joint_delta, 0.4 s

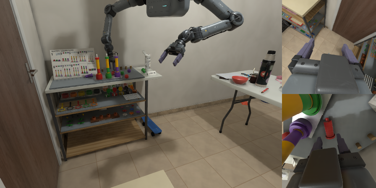R joints 57 70 -121 93 -33 -13 90, 232 -482 909, -9 -3 -100, 33 -94 0, 50. L joints -47 42 -3 134 10 -38 35, 357 320 1123, 78 0 -62, 0 -100 0, 94. Torso joints 693. Base. Camera 1100 876 1326, -63 -66 -41, -73 69 0

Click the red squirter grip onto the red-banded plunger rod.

R489487501480510507499500 B500500500
